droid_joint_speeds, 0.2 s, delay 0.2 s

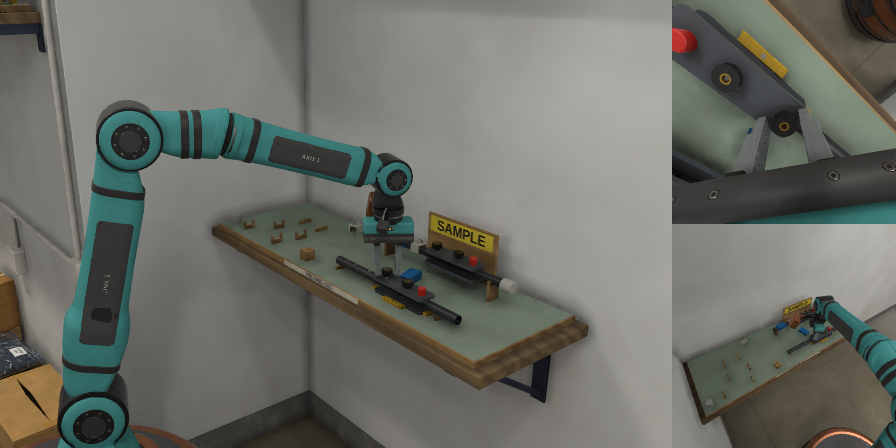R joints 42 8 100 0 72 -74, 558 -442 74, 0 -1 -100, -53 85 -1, 33. Camera -777 -1100 710, 81 48 -33, 51 -86 0

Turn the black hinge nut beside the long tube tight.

[0.00, 0.00, 0.00, -0.01, 0.00, -2.00, 0.70]
